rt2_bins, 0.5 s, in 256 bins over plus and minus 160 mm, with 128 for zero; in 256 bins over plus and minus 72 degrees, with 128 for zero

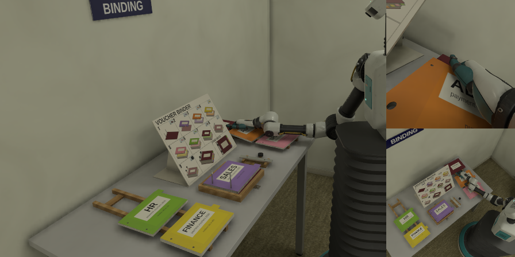R 624 -409 -6, 57 0 -82, 76 -37 53, 0, tips 54 100 77, 22 51 77, 5 50 72, -12 47 73, -30 54 78. Base. Camera 429 1239 696, 23 -91 -36, -97 -21 -9

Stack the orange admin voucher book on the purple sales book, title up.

0 129 128 129 128 128 128 255 128 128 128 128 127 125 128 128 125 128 128 126 128 127 127 128 128 128
